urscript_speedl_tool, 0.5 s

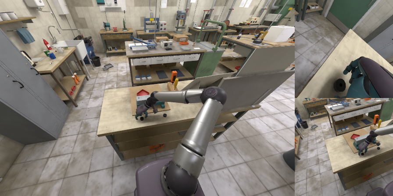R -48 684 472, 0 100 0, -97 0 -23, 37, tips 15 11 124, 15 84 126, 6 44 73, -10 40 64, -21 39 58. Base. Camera 708, 0 69 72, 100 0 0

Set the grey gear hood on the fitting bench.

speedl(in_tool([-0.033, -0.031, -0.168, 0.00, 0.00, 1.02]), a=5)
rq_move(136)
set_thumb([0.000, 0.000, 0.000])
set_index([0.000, 0.000, 0.000])
set_middle([0.000, 0.000, 0.002])
set_ring([0.000, 0.000, 0.003])
set_little([0.000, 0.000, 0.000])
set_base([0.000, 0.000, 0.000])
